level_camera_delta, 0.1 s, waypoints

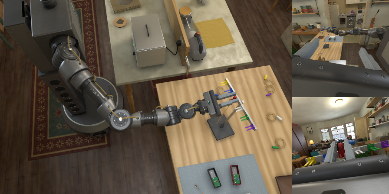R 358 894 425, 92 -35 16, 17 -2 -99, 21. L -115 723 1081, 28 11 -95, -93 28 -24, 110. Base. Camera 1263, -2 90 43, 100 2 0

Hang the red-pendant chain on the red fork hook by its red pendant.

R500500500500500500506 L500500500
